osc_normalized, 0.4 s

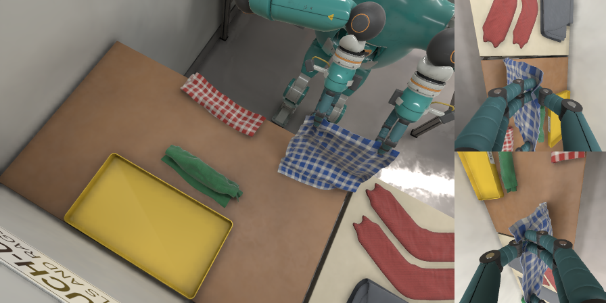R 578 -23 1035, 53 14 -83, -85 9 -53, 0, tips 0 -9 145, 12 0 145, -12 1 146. L 578 134 1061, 54 14 -83, 84 -10 53, 0, tips 0 10 145, 12 1 145, -12 1 145. Base. Camera 974 -109 1669, -31 -10 -95, -49 87 7

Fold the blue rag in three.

[-0.117, 0.001, -0.009, -0.133, 0.008, 0.003, 1.00, 0.000, 0.000, 0.000, 0.000, 0.000, 0.000, 0.000, 0.000, 0.000, -0.117, 0.020, -0.102, -0.133, 0.003, 0.001, 1.00, 0.000, 0.000, 0.000, 0.000, 0.000, 0.000, 0.000, 0.000, 0.000, 0.000, 0.000, 0.000]
